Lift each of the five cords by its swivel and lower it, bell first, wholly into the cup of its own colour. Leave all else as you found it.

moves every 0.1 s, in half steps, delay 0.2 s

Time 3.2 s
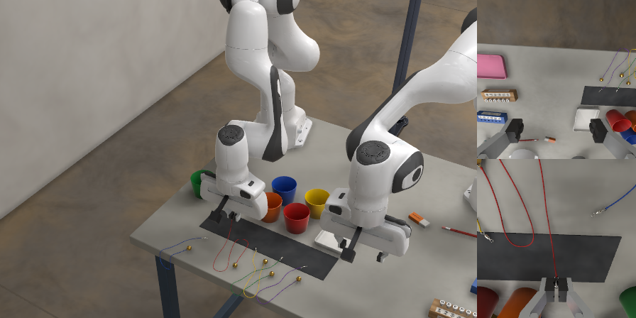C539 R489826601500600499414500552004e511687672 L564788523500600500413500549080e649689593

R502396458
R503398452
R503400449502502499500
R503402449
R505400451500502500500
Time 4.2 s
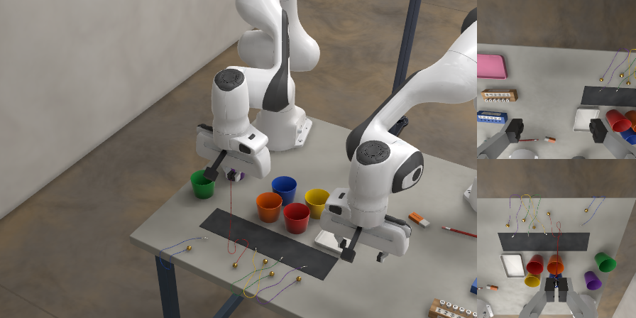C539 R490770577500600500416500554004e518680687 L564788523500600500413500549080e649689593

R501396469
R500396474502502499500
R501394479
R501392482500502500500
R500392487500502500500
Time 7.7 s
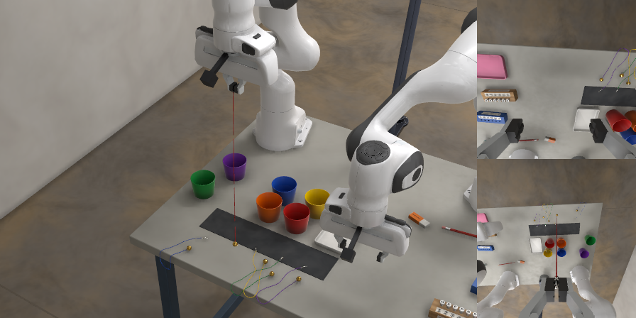C539 R495704571500600499419500558004e518681683 L564788523500600500413500549080e649689593

R536462533
R539472533500502500500
R543484535500502500500
R545494538502502499500
R546500540500502500500
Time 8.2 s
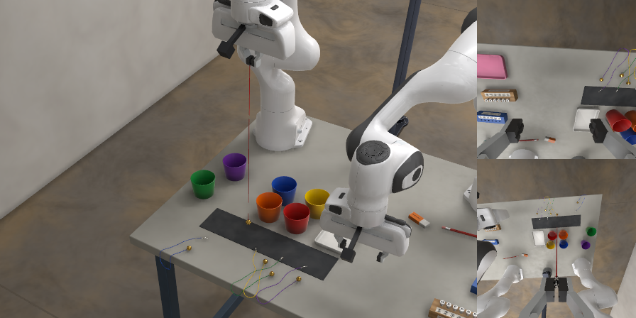C539 R506693580500600500420500560004e522679691 L564788523500600500413500549080e649689593

R548504541500504500500
R550508542
R548514541500502500500
R546520540500502500500
R545526538500504500500
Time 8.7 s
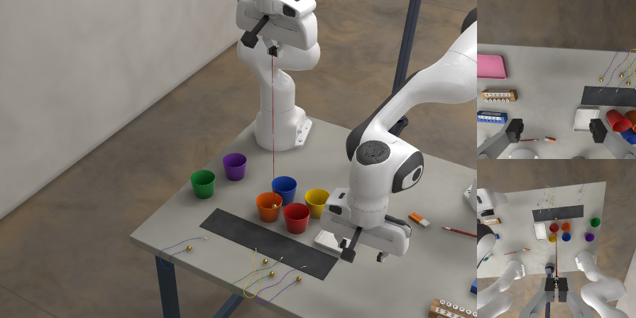C539 R519695592500600500422500563004e527676705 L564788523500600500413500549080e649689593

R540532535
R536536533500502500500
R533542530500502500500
R531550527500502500500
R526562520502502499500
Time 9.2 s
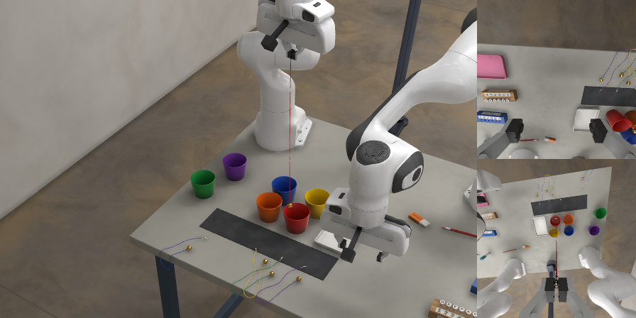C539 R530704601500600500424500565004e530676718 L564788523500600500413500549080e649689593

R520572515500504500500
R513576513
R509568508499502498500
R505542503
hold
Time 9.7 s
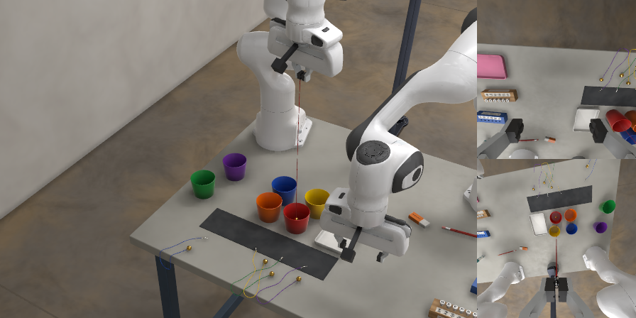C539 R535723605500600500426500567004e532677725 L564788523500600500413500549080e649689593

hold
hold
hold
hold
hold
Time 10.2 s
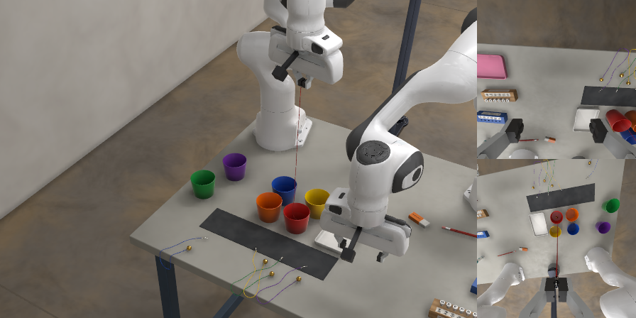C539 R535725605500600500426500567004e532677725 L564788523500600500413500549080e649689593

hold
hold
hold
hold
hold
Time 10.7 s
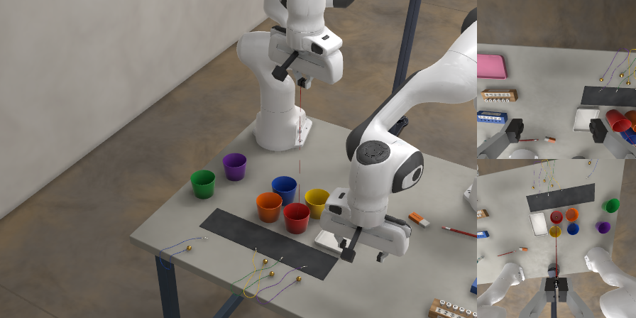C539 R535725605500600500426500567004e532677725 L564788523500600500413500549080e649689593

hold
hold
hold
hold
hold
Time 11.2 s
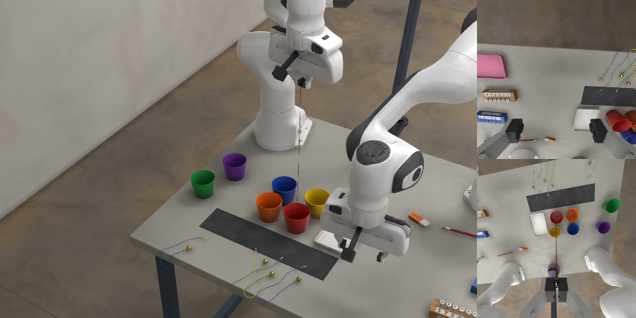C539 R535725605500600500426500567004e532677725 L564788523500600500413500549080e649689593

hold
hold
hold
hold
hold
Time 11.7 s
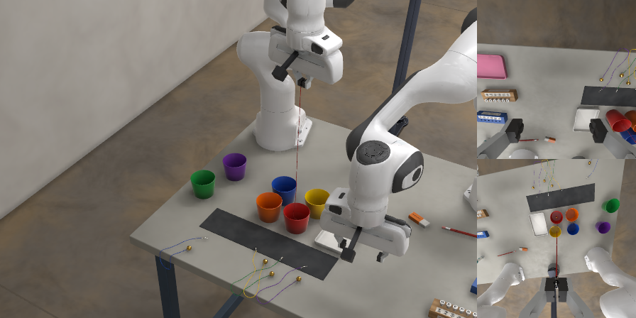C539 R535725605500600500426500567004e532677725 L564788523500600500413500549080e649689593

hold
hold
hold
R500528500
R500558500500502500500
R500588500
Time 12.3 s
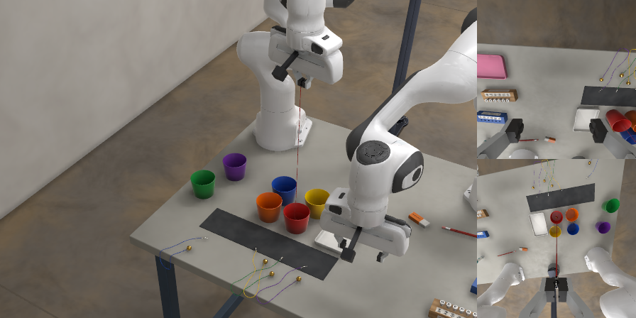C539 R535725605500600500426500567004e532677725 L564788523500600500413500549080e649689593

R500600500498502501500
R500610500
R500610500498502501500
R500610500
R500610500
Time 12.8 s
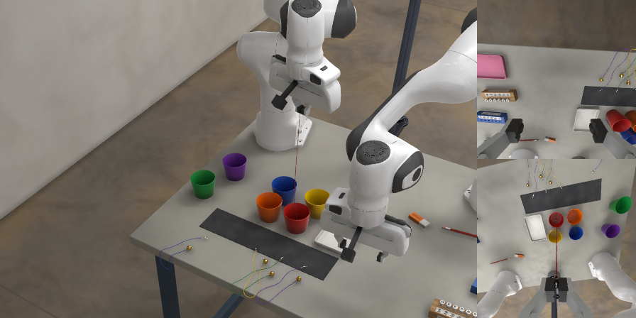C539 R535751605500600500427500568004e532677722 L564788523500600500413500549080e649689593

R499612498500502500500
R498610497
R496610498497502500500
R496610498497502500500
R496610495
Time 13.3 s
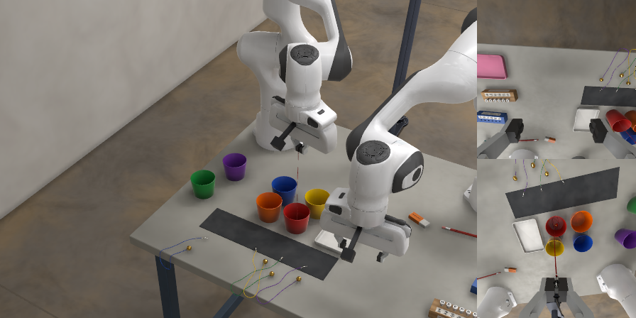C539 R534780604500600501428499569004e531676709 L564788523500600500413500549080e649689593

R496610495498502501500
R496612498
R499612498
R500612500
R501606502
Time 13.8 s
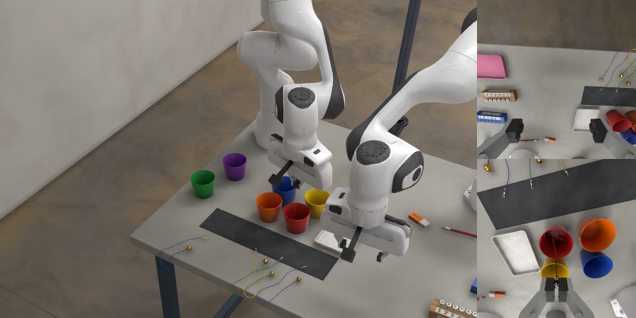C539 R533810603500600500429499571004e524681684 L564788523500600500413500549080e649689593

R501588502
R500564500499500498510
R500532500499500498506
R500510500
hold
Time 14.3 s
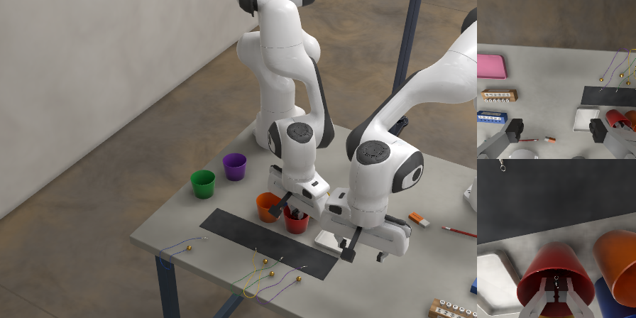C539 R533833603500600500429500571004e520690666 L564788523500600500413500549080e649689593

hold
hold
hold
hold
hold
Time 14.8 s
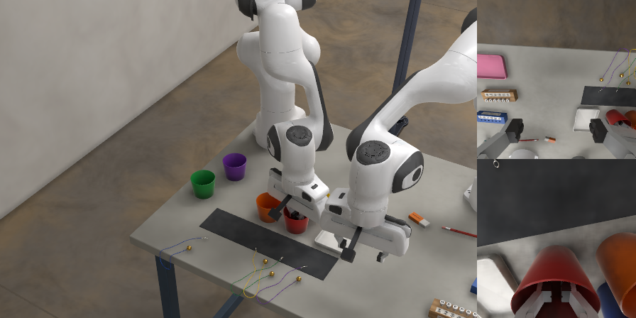C539 R533833603500600500429500571010e520690666 L564788523500600500413500549080e649689593

hold
hold
hold
hold
R500476500
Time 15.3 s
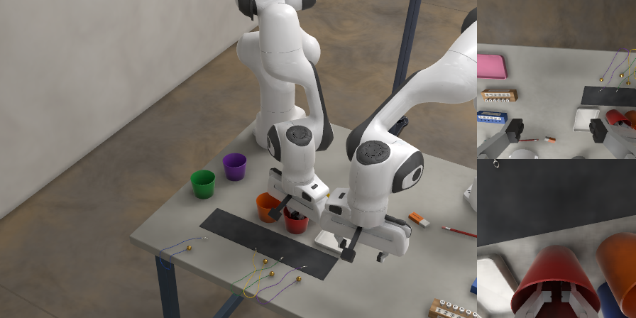C539 R533833603500600500429500571010e520690666 L564788523500600500413500549080e649689593

R498452494500500500506
R488434469
R476436443 L500500500
R466460417
R462496406
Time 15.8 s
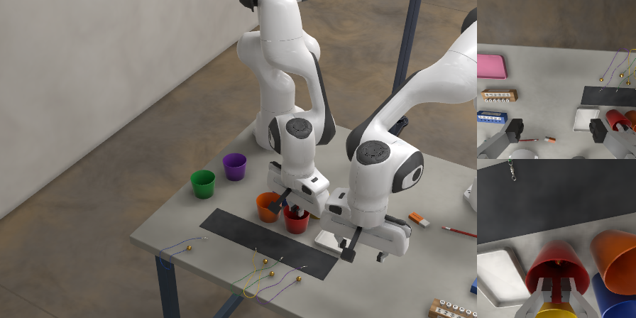C539 R532823599500600499429501570016e520685674 L564788523500600500413500549080e649689593

R462528406
R465544410
R475552436
R485546461
R494528482
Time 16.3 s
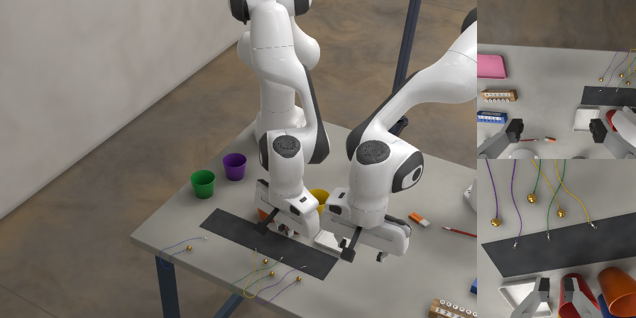C539 R523825577501600501429500571016e515694661 L563788523500600500413500549080e649689593

L500500500
hold
hold
R500522500
R502542499
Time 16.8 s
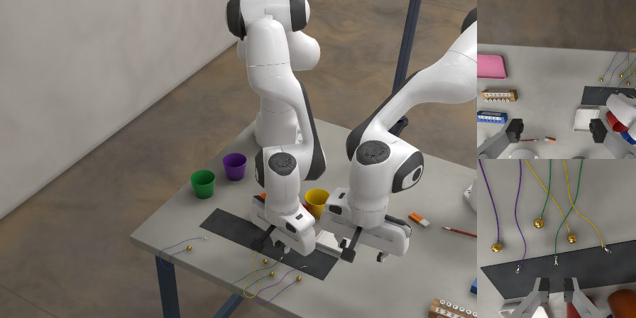C539 R521831572500600500429500570016e514700655 L564788523500600500413500549080e649689593

R501546502
R502532499
R500520500
R500510500
hold
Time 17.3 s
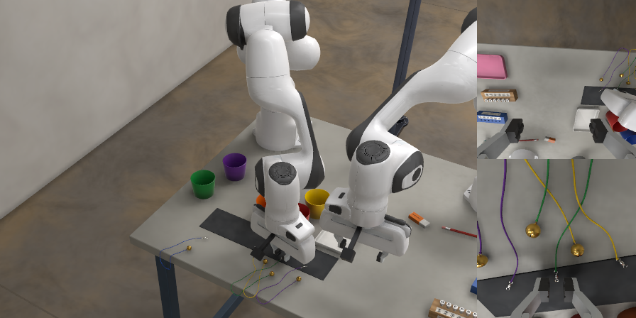C539 R521839571500600500429500570016e514705650 L563788523500600500413500549080e649689593

hold
R500500500500502500484
hold
hold
hold
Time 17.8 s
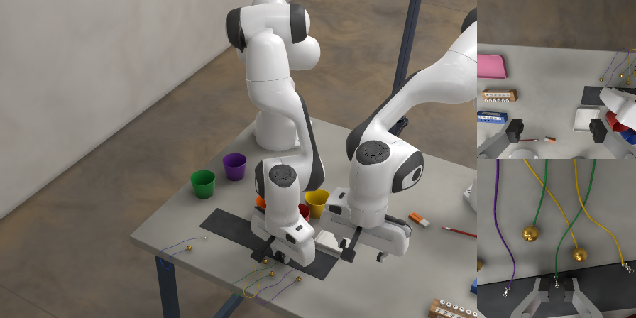C539 R521840571500600500430500571007e514705649 L564788523500600500413500549080e649689593

hold
hold
R500482500
R499460498
R497430492500502500500
R494414489501506502500
